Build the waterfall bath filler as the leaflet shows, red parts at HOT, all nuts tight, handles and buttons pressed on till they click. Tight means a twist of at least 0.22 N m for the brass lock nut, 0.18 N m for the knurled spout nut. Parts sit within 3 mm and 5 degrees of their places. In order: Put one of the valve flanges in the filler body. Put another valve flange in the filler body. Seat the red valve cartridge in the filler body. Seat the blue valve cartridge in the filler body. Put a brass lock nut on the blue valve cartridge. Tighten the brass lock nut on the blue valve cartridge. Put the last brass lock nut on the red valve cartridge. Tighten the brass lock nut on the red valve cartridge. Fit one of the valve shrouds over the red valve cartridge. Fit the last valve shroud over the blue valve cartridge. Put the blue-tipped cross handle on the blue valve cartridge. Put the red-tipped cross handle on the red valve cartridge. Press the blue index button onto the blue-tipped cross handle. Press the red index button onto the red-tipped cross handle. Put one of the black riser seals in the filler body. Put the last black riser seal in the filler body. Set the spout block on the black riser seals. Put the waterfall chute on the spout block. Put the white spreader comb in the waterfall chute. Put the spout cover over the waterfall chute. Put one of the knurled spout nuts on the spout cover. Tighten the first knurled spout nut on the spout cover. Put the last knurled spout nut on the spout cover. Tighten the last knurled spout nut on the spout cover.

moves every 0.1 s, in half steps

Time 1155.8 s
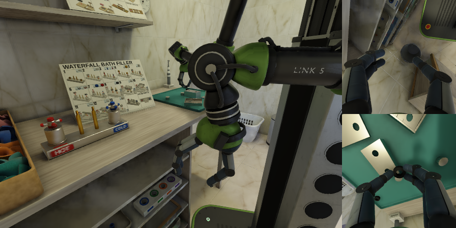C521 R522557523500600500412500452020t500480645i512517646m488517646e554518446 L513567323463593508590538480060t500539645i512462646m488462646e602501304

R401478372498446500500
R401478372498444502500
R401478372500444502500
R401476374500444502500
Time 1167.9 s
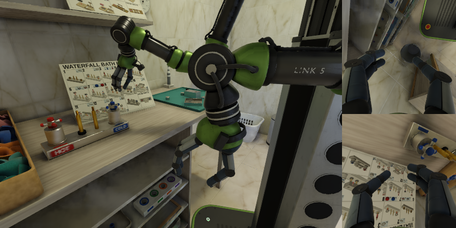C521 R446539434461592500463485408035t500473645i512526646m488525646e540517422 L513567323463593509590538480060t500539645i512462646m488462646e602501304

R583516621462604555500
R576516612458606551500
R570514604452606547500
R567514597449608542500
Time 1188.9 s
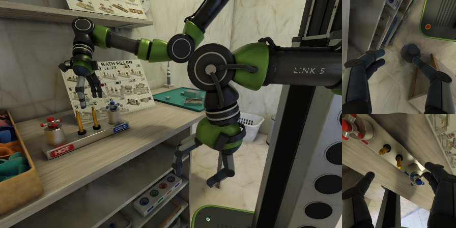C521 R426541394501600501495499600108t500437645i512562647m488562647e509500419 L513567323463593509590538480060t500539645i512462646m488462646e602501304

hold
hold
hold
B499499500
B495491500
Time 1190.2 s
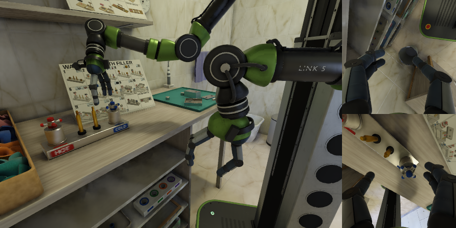C521 R433541402501600501495499600108t500437645i512562647m488562647e517500427 L521567331464593509591537480060t500539645i512462646m488462646e610501314

hold
hold
hold
hold
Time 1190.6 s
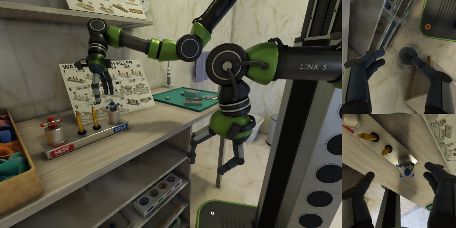C521 R435541403501600501495499600108t500437645i512562647m488562647e518500428 L522567332463593508590538480060t500539645i512462646m488462646e610501313

R498500498
hold
hold
hold
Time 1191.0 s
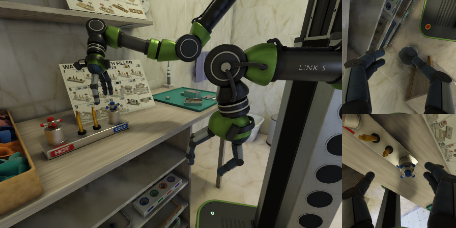C521 R434541403501600501495499600108t500437645i512562647m488562647e517500428 L522567332463593509591537480060t500539645i512462646m488462646e610501313

R510478507500504500500
R515462517500508500500
R537462543500524500500
R563474573500540500500
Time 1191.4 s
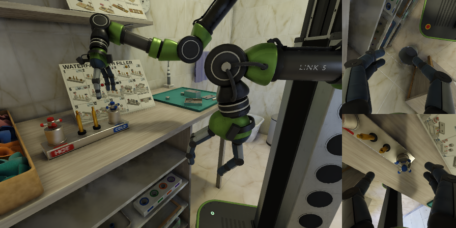C521 R437536407501600501502499600108t500437645i512562647m488562647e519502429 L522567332463593509591537480060t500539645i512462646m488462646e610501313

R587492599500554500500
R600504614500562500500
R605512622500566500500
R607516622500568500500
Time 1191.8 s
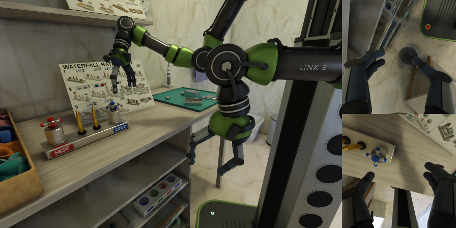C521 R452537425501600500535500594108t500437645i512562647m488562647e535512435 L522567332463593508591538480060t500539645i512462646m488462646e610501313

R607518622500568500500
R607518622502568498500
R607518622502568498500
R607518622502568498500
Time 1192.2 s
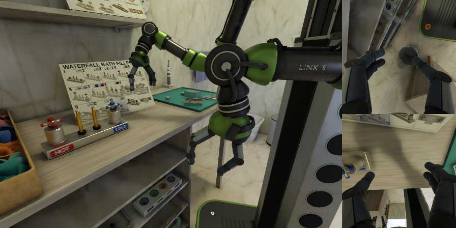C521 R468540445501600500568500574108t500437645i512562647m488562647e554518438 L522567332463593508591538480060t500539645i512462646m488462646e610501313

R607518622502568498500
R607518622502568500500
R607520622502568500500
R607520622502568498500
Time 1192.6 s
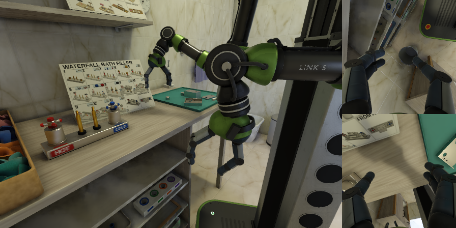C521 R485543465501600499590500543108t500437645i512562647m488562647e569521437 L522567332463593508591538480060t500539645i512462646m488462646e610501313

R607520622502568498500
R607520622502568498500
R605520622502568498500
R605520624502568498500
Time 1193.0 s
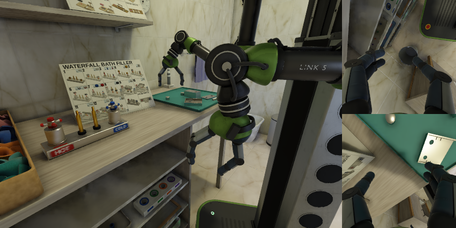C521 R501546485501600499600499507108t500437645i512562647m488562647e577521433 L522567332463593508591538480060t500539645i512462646m488462646e610501313

R605520624502568498500
R607520624502568498500
R607520624502568498500
R607522624502568498500
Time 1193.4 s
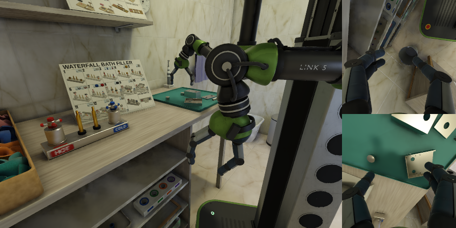C521 R518549506500600498595499469108t500437645i512562647m488562647e578521432 L522567332463593508590538480060t500539645i512462646m488462646e610501313

R601524620502566498500
R596528613502562496500
R581534596502552496500
R564538577502542496500
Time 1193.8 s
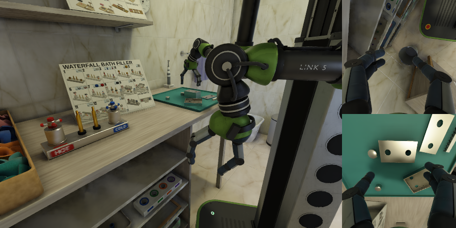C521 R532554523501600498580498440108t500437645i512562647m488562647e576521436 L522567332463593508590538480060t500539645i512462646m488462646e610501313

R540538549502526498500
R520534524
R507524509
R502516502
